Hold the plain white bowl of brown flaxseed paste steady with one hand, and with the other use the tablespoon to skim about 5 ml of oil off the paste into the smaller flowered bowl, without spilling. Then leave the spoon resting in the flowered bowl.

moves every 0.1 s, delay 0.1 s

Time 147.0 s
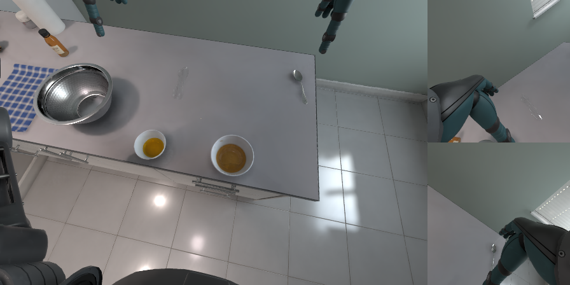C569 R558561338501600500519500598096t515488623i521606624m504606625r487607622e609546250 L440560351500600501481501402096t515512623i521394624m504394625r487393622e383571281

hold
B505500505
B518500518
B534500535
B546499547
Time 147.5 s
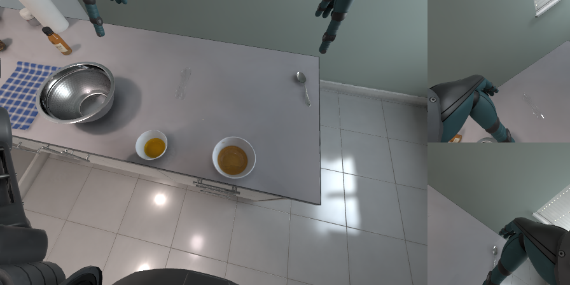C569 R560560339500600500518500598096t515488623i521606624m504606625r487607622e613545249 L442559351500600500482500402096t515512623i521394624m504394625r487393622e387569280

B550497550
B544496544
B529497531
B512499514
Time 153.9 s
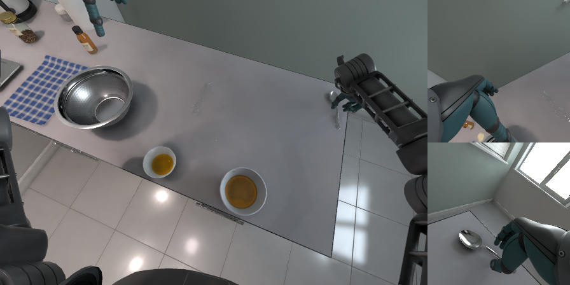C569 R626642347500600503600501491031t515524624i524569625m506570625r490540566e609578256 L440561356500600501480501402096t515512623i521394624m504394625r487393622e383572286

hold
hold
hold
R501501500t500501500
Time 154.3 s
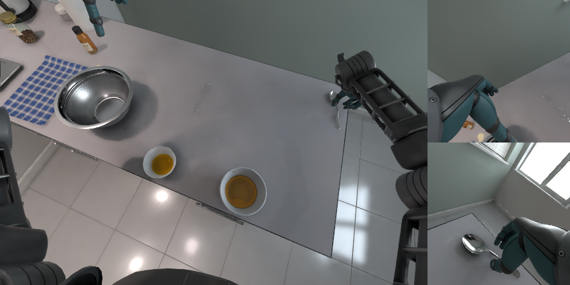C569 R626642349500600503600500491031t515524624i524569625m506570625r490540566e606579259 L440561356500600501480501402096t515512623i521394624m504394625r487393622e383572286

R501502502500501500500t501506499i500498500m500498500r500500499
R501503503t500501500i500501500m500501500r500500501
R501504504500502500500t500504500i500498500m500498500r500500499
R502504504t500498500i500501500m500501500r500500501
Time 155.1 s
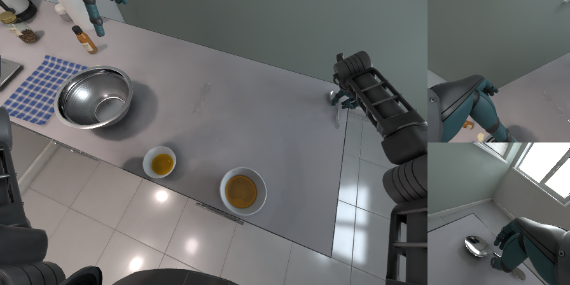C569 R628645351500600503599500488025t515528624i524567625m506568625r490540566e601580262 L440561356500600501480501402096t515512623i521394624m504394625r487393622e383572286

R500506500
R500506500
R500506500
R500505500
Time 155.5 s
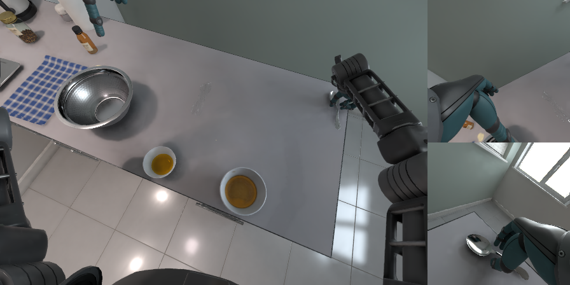C569 R628647352500600503599501488026t515526624i524567625m506568625r490540566e600581263 L440561356500600501480501402096t515512623i521394624m504394625r487393622e383572286

R500505500
R500505500
R500505500
R500500500
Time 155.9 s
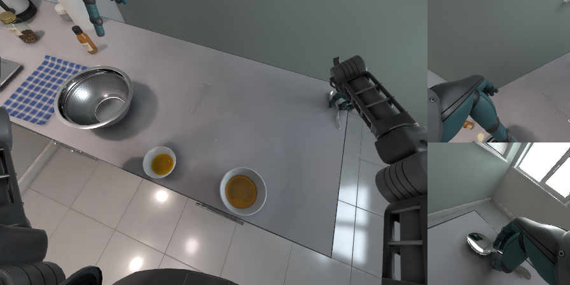C569 R628648352500600503599500488026t515526624i524567625m506567625r490540566e599582263 L440561356500600501480501402096t515512623i521394624m504394625r487393622e383572286

R499500499
Rm500501501
hold
hold
hold
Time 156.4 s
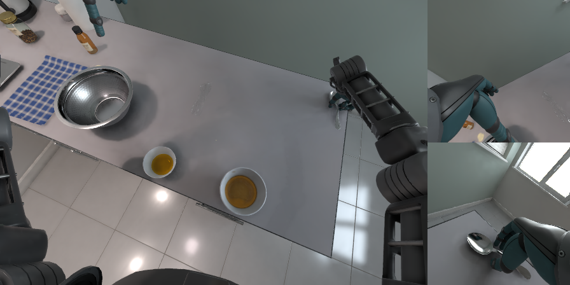C569 R628648351500600503599500488026t515526624i524567625m506568625r490540566e600582263 L440561356500600501480501402096t515512623i521394624m504394625r487393622e383572286

R500498498
R499496496501500499500
R499496496
R499497497500499500500
hold
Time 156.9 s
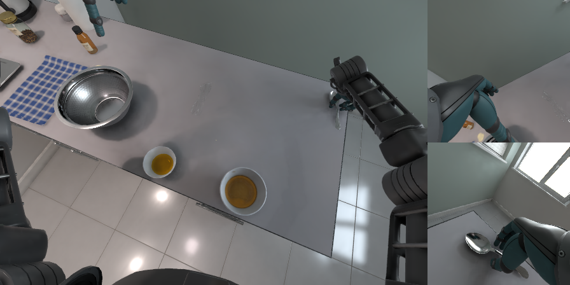C569 R627647350501600504599500488026t515526624i524567625m506568626r490540566e602581261 L440561356500600501480501402096t515512623i521394624m504394625r487393622e383572286

hold
hold
Rt500504500i500496500m500494499
hold
Rt500504500i500496500m500495500
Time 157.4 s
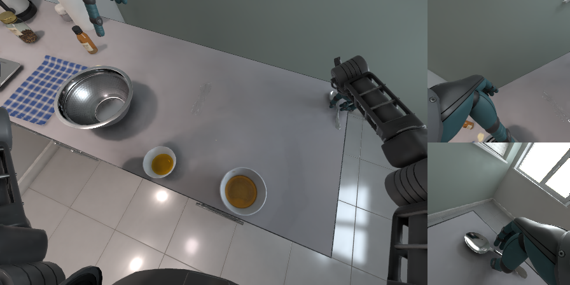C569 R627647350500600504599500489025t515527624i524566625m506567626r490540566e603581261 L440561356500600501480501402096t515512623i521394624m504394625r487393622e383572286

Rt500504500i500496500m500496500
Ri500496500m500496500
Rt500503500i500496500m500495500
Rt500504500i500495500m500495500
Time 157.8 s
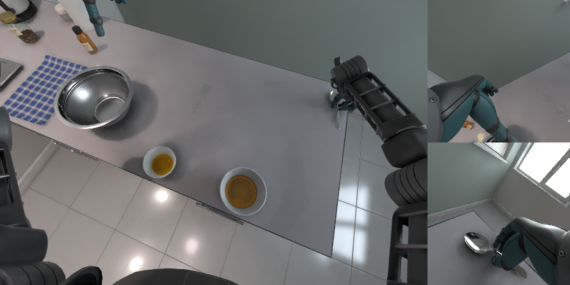C569 R627647350500600504599500489014t515532624i524561625m506560625r490540566e603581261 L440561356500600501480501402096t515512623i521394624m504394625r487393622e383572286

Rt500504500i500495500m500495500
Rt500504500i500495500m500495500
Rt500504500i500495500m500495500
Rt500502499i499499499m500499499
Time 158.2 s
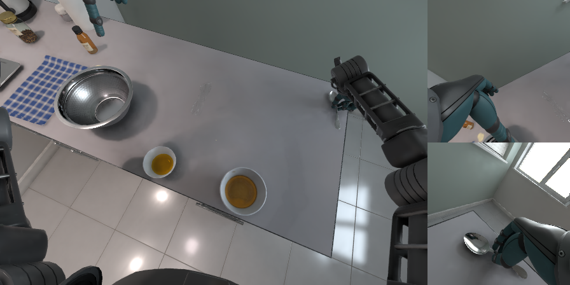C569 R627647350500600504599500489005t515535624i524556626m506555625r490540566e603581261 L440561356500600501480501402096t515512623i521394624m504394625r487393622e383572286

Rt501507497i499498498m500498498r500500498
Rt501511496i499496498m500497497r500500497
Rt501511496m499496497
R500499500r500500497
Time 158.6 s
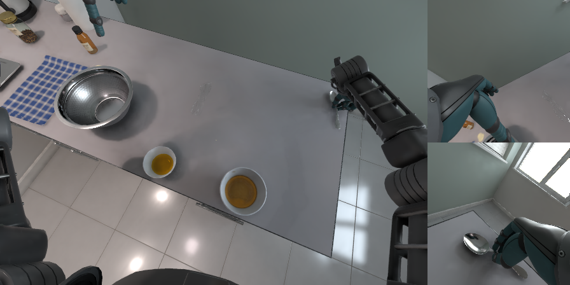C569 R627647350500600504599500489003t515537624i524555625m507554625r490540565e603581261 L440561356500600501480501402096t515512623i521394624m504394625r487393622e383572286

Rt501509497i499495498m499495498r500500497
hold
Rr500500497
hold
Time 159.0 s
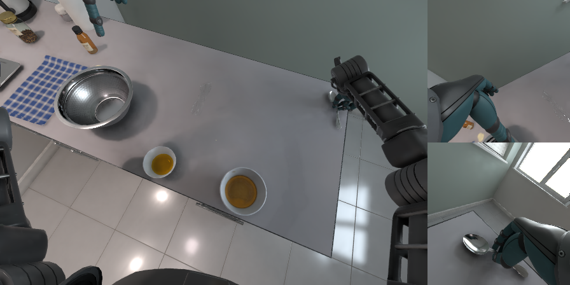C569 R627647350500600504599500489003t515537623i524555625m506555625r490540561e603581261 L440561356500600501480501402096t515512623i521394624m504394625r487393622e383572286

Rr500501497
hold
R500499500
R500496500r500501498
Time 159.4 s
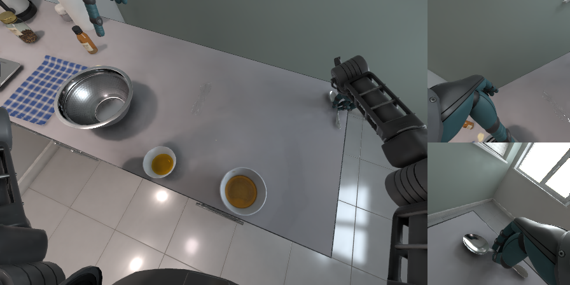C569 R627647350500600504599500489003t515537623i524555625m506555625r490541558e603581261 L440561356500600501480501402096t515512623i521394624m504394625r487393622e383572286

R500491500
R500485500
R500478500
R500471500
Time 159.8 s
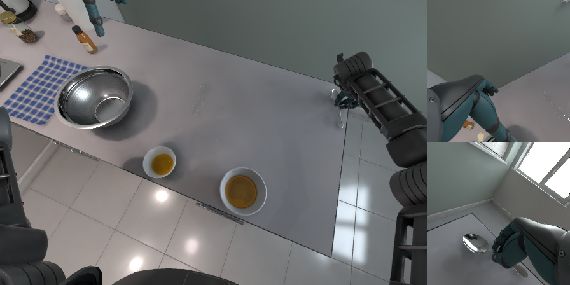C569 R627642350501600504599500489003t515537623i524555625m506555625r490542556e604579260 L440561356500600501480501402096t515512623i521394624m504394625r487393622e383572286

R500466500
R500462500
R500462500
R500465500
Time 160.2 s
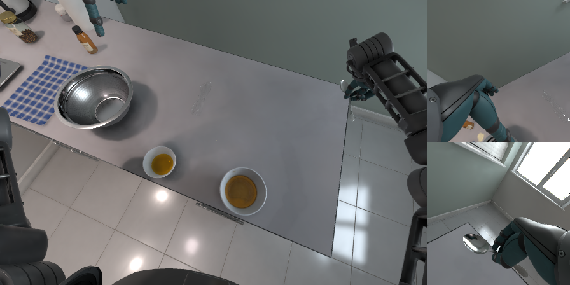C569 R627628350501600504599500489003t515537623i524555625m506555625r490542556e606573259 L440561356500600501480501402096t515512623i521394624m504394625r487393622e383572286

R500472500
R500481500
R499489500
hold
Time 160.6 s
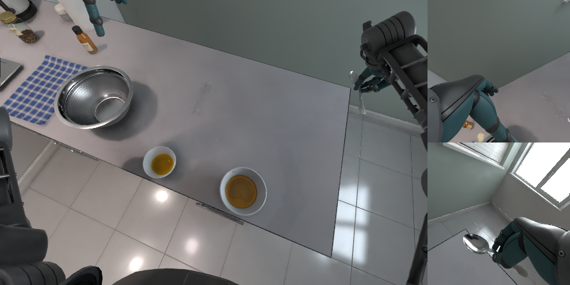C569 R627617350501600504599500489003t515537623i524555625m506555625r490542556e607568259 L440561356500600501480501402096t515512623i521394624m504394625r487393622e383572286

R500499500
hold
Rt500509497m500494497r500501500
B497500501
B488502504
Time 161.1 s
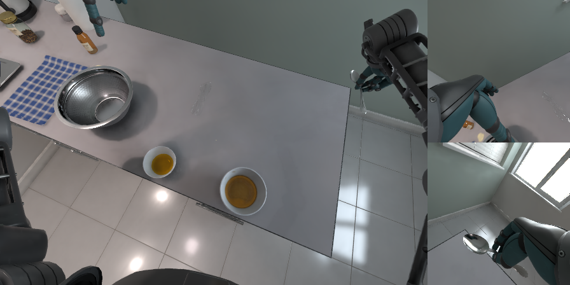C569 R627617350501600504599500489003t515537623i524555625m506554625r490542556e607568259 L440561356500600501480501402096t515512623i521394624m504394625r487393622e383572286

B476504509
B463507515
B452509519
B444511522
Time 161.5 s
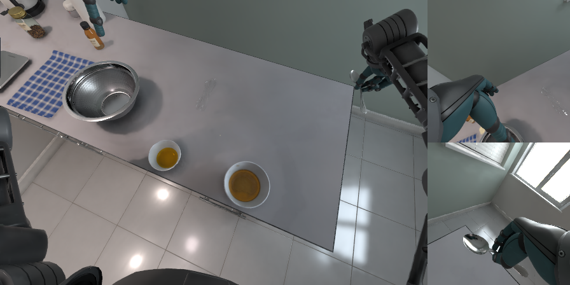C569 R628615346501600504600500490003t515537623i524555625m506554625r490543556e607566255 L440560351500600501481501402096t515512623i521394624m504394625r487393622e384570280

B439514524
B436516525
B436516525
B439516524
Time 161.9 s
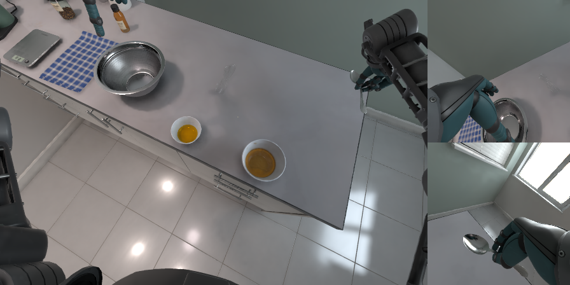C569 R624615345500600503600500490003t515537623i524555625m506554625r490543556e604566254 L436559349500600501482501402096t515512623i521394624m504394625r487393622e381570278

B445516522
B454515519
R500499502 B464512515
B475509510
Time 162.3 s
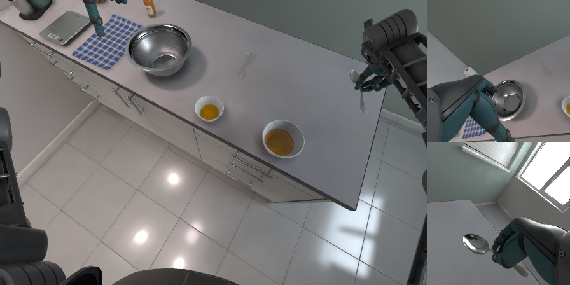C569 R626617345501600503599500489003t515537623i524555625m506554625r490543556e605568254 L438562351500600501481501402096t515512623i521394624m504394625r487393622e382572281

B487505505
hold
hold
hold
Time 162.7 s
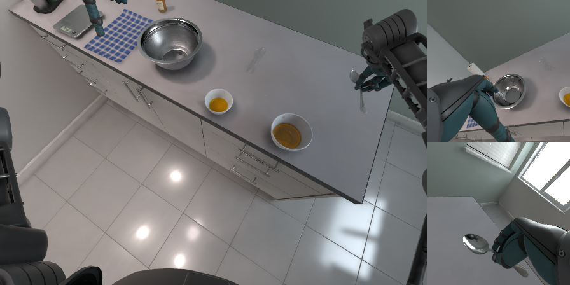C569 R628619349501600504599500490003t515537623i524555625m506554625r490543556e608570258 L441564354500600501481501402096t515512623i521394624m504394625r487393622e384574284

hold
hold
hold
L501500500t500499500i500501500m500501500r500501500
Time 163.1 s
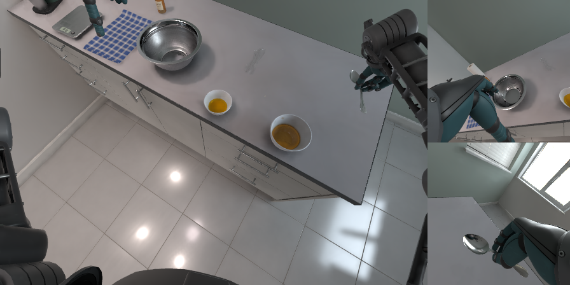C569 R629616347501600504599500489003t515537623i524555625m506554625r490543556e608567257 L442560355500600501480501402096t515512623i521394624m504394625r487393622e385571285

R499500498500498500500 L505502497501501499500t500496501i500502501r500504500
R497500496500496500500 L510504494501503499500t500485504i500508503m500505501r500506500
R495501494500493500500 L518507489502505498500t500496501i500505501m500505500
R493501492500489500500 L526509485504507497500t500496500i500505500r500505500
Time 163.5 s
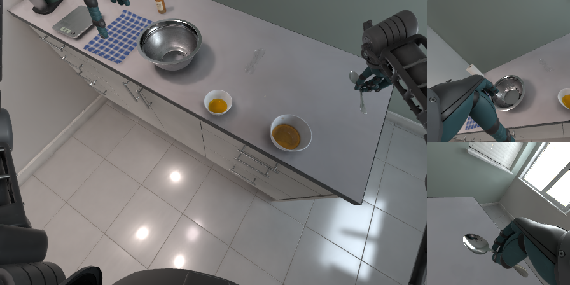C569 R627619348501600504600500492003t515537623i524555625m506554625r490543556e609570256 L443564352501600502479502402096t515507624i521397625m504395625r488397622e384575283

R491502489499486500500 L535512480505509496500i500499499m500504500
R490502486499483499500 L542515476506511495500m500505500r500505500
R488502485500481499500 L546517474506512494500
R487502484500481500500 L547517473506513494500t500500499i500502498m500504500r500505500
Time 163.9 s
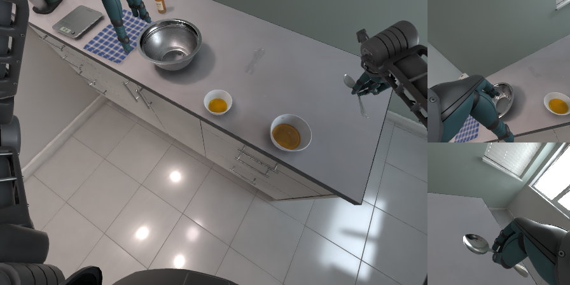C569 R625616342501600503599499511003t515537623i524555625m506554625r490543556e617567248 L458566346507599508466510406084t515502625i521405627m504401626r488402622e384577284

R486502484499481500500 L548517473507513494500t500497500i500501499m500504500
R487502485499480500500 L548517473507513494500t500496500i500492498m500505500r500505500
R487502485499480500500 L549517472506513494500t500496500m500505500e510515503
R487502484499481500500 L549517473506513494500t500496500m500505500r500505500
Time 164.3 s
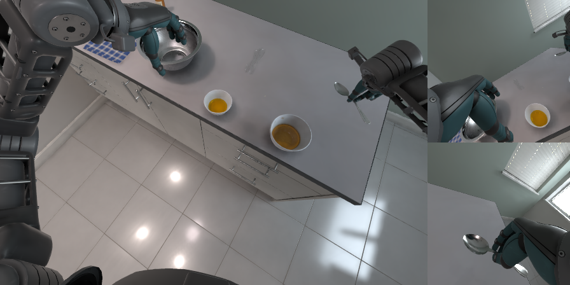C569 R619617336501600502592498538003t515537623i524555625m506554625r490543556e624567237 L478573335517597516451522416080t515501625i521404626m504407626r488407622e387584284

R487502484500481500500 L548518473507513494500t500496500m500504500
R487502484500480500500 L547518473507513494500t500496500m500505500r500505500
R487502484499480500500 L548517473507513494500t500496500
R487502485499480500500 L549517473507513494500t500496500m500505500r500505500
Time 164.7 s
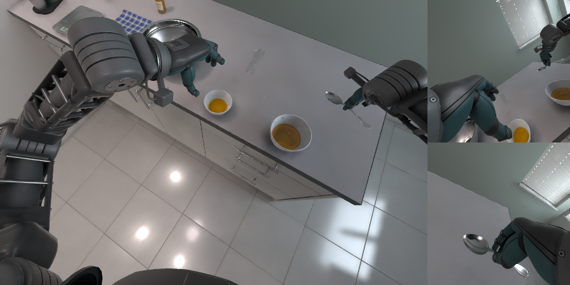C569 R613622330501600502577498564003t515537623i524555625m506554625r490543556e630571228 L498583323528594521440534428076t515496625i521397625m504412626r488413622e392595284

R487502485500481500500 L548518473507513494500r500503500
R487502484500481500500 L548518473507513494500t500497500m500504500r500503500
R487503484499480500500 L548518473507512495500t500497500r500502500
R487502485499480500500 L547518474506512495500t500497500e527518501
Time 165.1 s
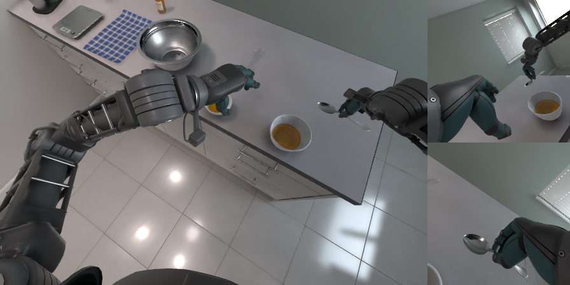C569 R608619322501600501557498582003t515537623i524555625m506554625r490543556e633567218 L519587312540588524430546445070t515492625i521397625m504417626r488417622e403601287

R487502485499481500500 L545519477506512495500t500497500e525517499
R487502485500481500500 L541522481505510495500t500496500i500502501m500502500r500495500e523518497
R487503485500481500500 L536524486504508496500t500484498i500509502m500505499
R488502485500482500500 L531525491503506497500t500499500i500509500m500500499r500501500
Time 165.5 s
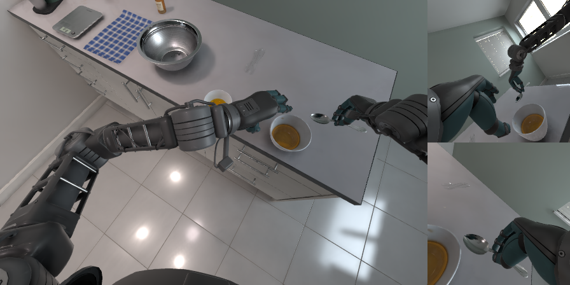C568 R601621316501600500532499595003t515537623i524555625m506554625r490543556e634568210 L538596303550583524426555462065t515488625i521398625m504419626r488418622e413609288

R489501488499484500500 L523523497502504498500i500509499m500498500
R491501490499487500500 L515520501501502499500i500506498
R494501493500491500500t501509498 L509515503i500509499
R496501495500495500500 L505510502t500494499i500502500m500502499
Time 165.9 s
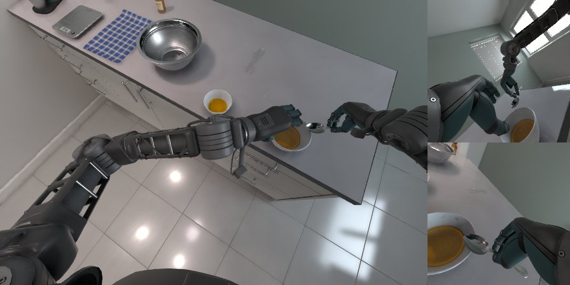C569 R598621311502600500509500600003t515537623i524555625m506554625r490543556e636567204 L549604300554581523425558468057t515486625i521410625m504419625r488418622e420614285

L502505501t501480497i500508501m500506499
R499500500500499500500 Lt500498500i500503500m500501500
L500500500t500507501i500505500m500498501
hold
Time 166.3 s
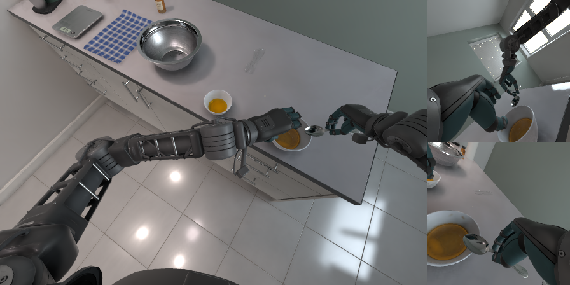C569 R597621309502600500504500600003t515537624i524554625m506554625r490543556e636568203 L550607301554581523425558468040t516475623i521417626m504423625r488418622e421615284

hold
L500503501
L499508502
L499516502
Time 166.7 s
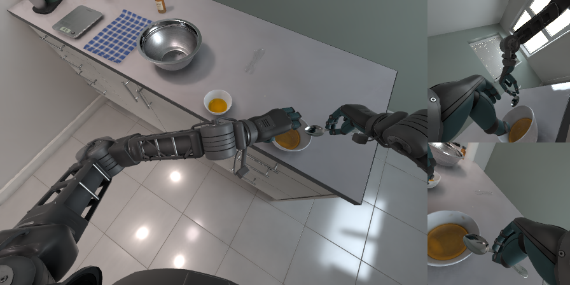C569 R597621309502600500504500600003t515537624i524554625m506554625r490543556e636568203 L550608301554581523425559468053t515487625i521419625m504419626r488418622e421615284

L499522503
L499526503
L498526504
L498527504
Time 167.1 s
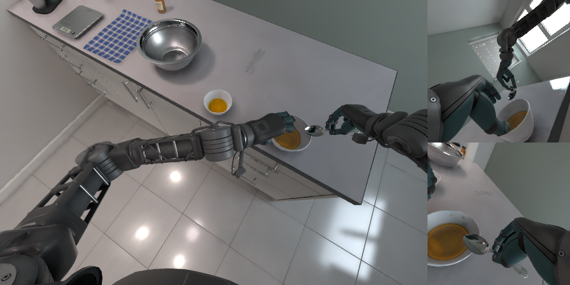C569 R597621309502600500504500600003t515537624i524554625m506554625r490543556e636568203 L550616302554581523425558468053t515487625i521419625m504419626r488418622e419618281

L499526504
L501523504
L503520504t500495500i500505500m500505500r500505500
L506516503
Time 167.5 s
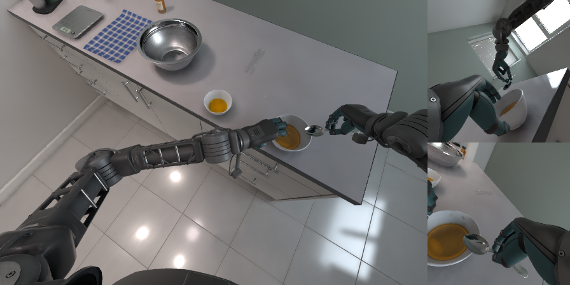C569 R597621309502600500504500600003t515537624i524554625m506554625r490543556e636568203 L550626303554581523425558468053t515487625i521419625m504419626r488418622e417622277

L507513503t500490500i500510500m500506500r500510500
L508512503t500495500i500505500m500505500r500505500
L507511503t500495500i500505500m500505500r500505500
L505508502t500495500i500505500m500505500r500505500
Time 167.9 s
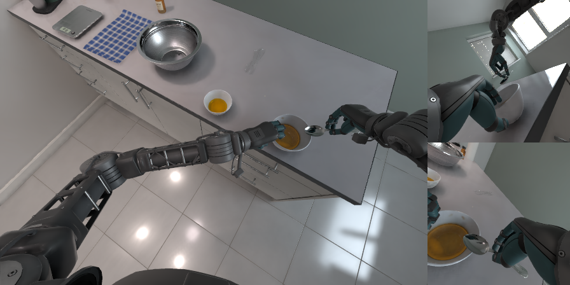C569 R597621309502600500504500600003t515537624i524554625m506554625r490543556e636568203 L552633305554581523425558468037t515479625i521428625m504426626r488427622e419624276

L503505502t499495500i500505500m500505500
L502502501t499494500i500505500m500505500r500505500
Lt500494500i500505500m500505500r500505500
Lt500494500i500505500m500506500r500505500
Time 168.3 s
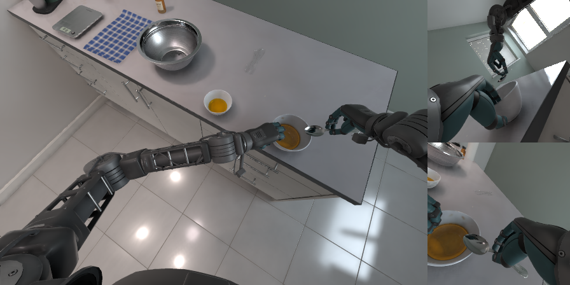C569 R597621309502600500504500600003t515537624i524554625m506554625r490543556e636568203 L554635306554581523425558468026t515474625i521433625m504432626r488432622e421625275

Lt500494500i500505500m500506500r500505500
Lt500494500i500506500m500506500r500505500
Lt500494500i500506500m500506500r500505500
Lt500494500i500506500m500506500r500503500
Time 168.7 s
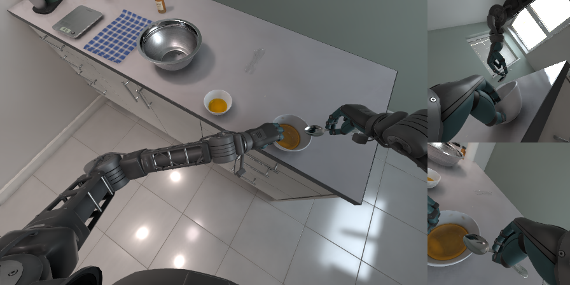C569 R597621309502600500504500600003t515537624i524554625m506554625r490543556e636568203 L554635306554581523425558468013t515467625i521439626m504439626r488438622e421625275

Lt500494500i500506500m500506500r500500499
Rt502510497i499496499 Lt500498499i500506500m500506500
Lt500492498i500503499m500502499r500502499
Lt501482493i500508496m500504497
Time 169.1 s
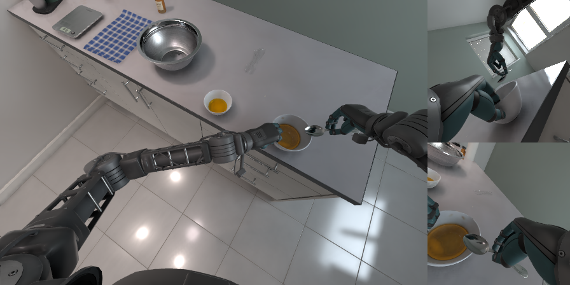C569 R597621309502600500504500600003t515537624i524555625m506554625r490543556e636568203 L554635305554581523425559468003t515463626i521445626m504445626r488438622e421625275

Lt502476491i499510495m500505496
Lt503476490i499511495m500506496r500503499
Lt503475489i499513494m500508496r500505498
Lt504473488i500515494m501509496
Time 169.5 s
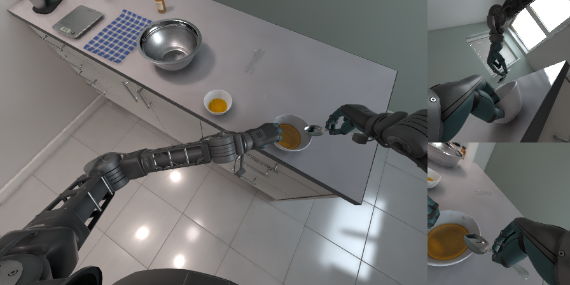C569 R597621309502600500504500600003t516537624i524555625m506554625r490543556e636568203 L554635305554581523425558468000t515460625i520446625m504445625r487439622e421625275

Lt504472487i499516493
hold
Lt503472487
hold
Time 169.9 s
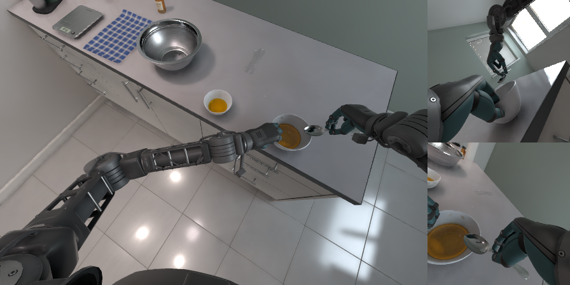C569 R597621309502600500504500600003t516537624i524555625m506554625r490543556e636568203 L554635305554581523425558469000t515460624i518446625m505445625r487440621e421625275

hold
hold
L500499502
hold
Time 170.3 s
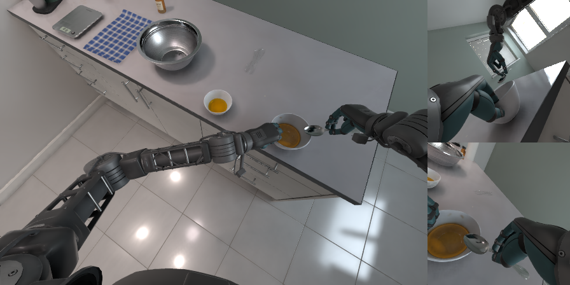C569 R597621309502600500504500600003t516537624i524555625m506554625r490543556e636568203 L554635305554581523425558469000t515459624i517446625m505445625r487440621e421624275

Rt500510496m500495498
L500500500
Lt502473487i503517492m500509495r501503499
R497502501499500500500
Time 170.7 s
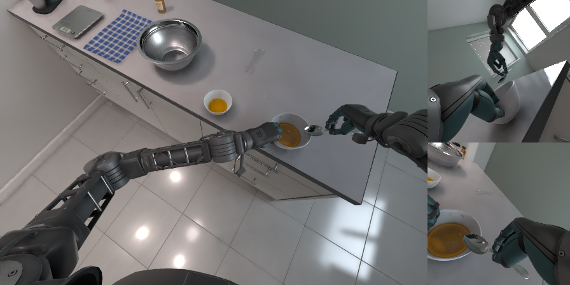C569 R597621309502600500504500600003t515537624i524555625m507554625r490543556e636568203 L554635306554581523425558468000t515459624i517446625m505445625r487440621e421624276

R492506502499500501500 L500500500501500500500
R484511504498499500500 L500500498502500500500t498471486i493513494m500507496r500503499
R477515505497499499500 L501500497502500500500t495477491i492507497m500504498r500502499
R473515506497499495500 L501500498502500501500t495479491i493508496
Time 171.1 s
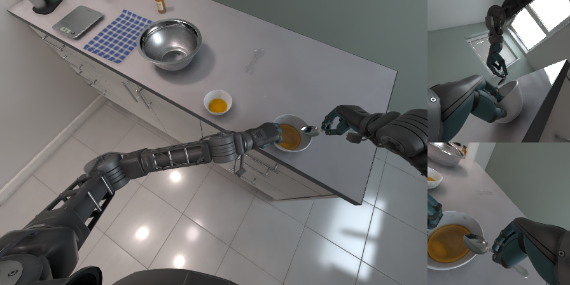C569 R593627311502600499502501600003t515537624i524555625m507554625r490543556e636572207 L553639306553581525425558468000t519461625i527447625m504446625r488440621e421628274

R474513505498500490500e493501531 L500500500503500501500t497479491i497512495m500506497r500503499
R477509503499500486500 L500500500503500501500t499477490i499515494m501508496e500499501
R481506502499500483500 Lt498481493i500512495m501507497r500502499e500499501
R483507501499500482500 L501500499501500500500r500502499
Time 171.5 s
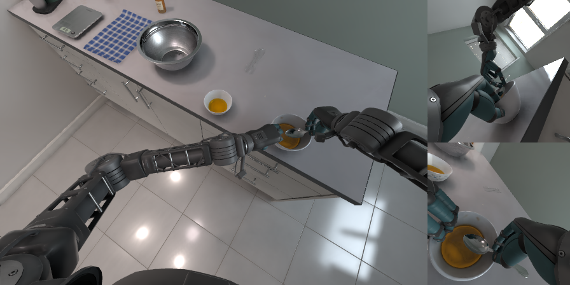C569 R583632312514599496502504600002t515537624i524555625m507554625r490543556e633572219 L554639305552581528424558471000t516459624i521445625m504445625r488440621e421628274

R485508500499500483500
R487507500500500486500 Lt498481492
R490506500500500490500 Li498513495r500501500
R492505500500500494500
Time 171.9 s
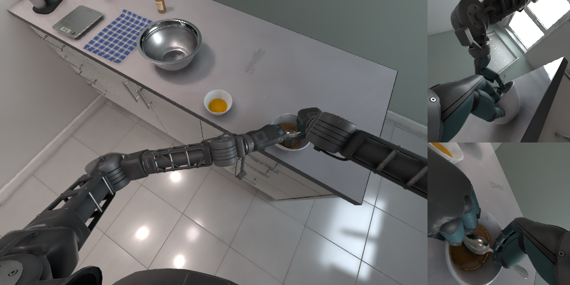C569 R577635313537593495503504600003t515537624i524555625m507554625r490543556e628573231 L554639305552581528424559471000t516459625i522445626m505445625r488440621e421628274

R494504500
R496503500
R497501500499500501500
hold
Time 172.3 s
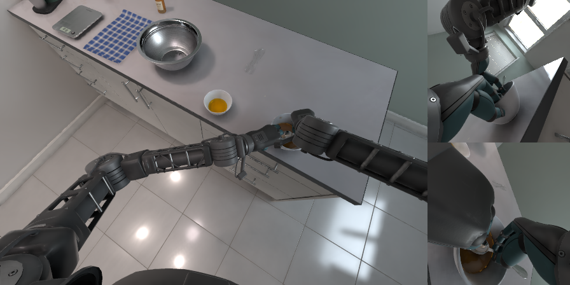C569 R575633312542591495504504600003t515537624i524555625m507554625r490543556e626571235 L555635305552581528424559472000t516459624i520444626m505445625r487440621e422625275

R499500501500500501500
Lt497482492i500514494m500507496r500502500
R500500500
hold
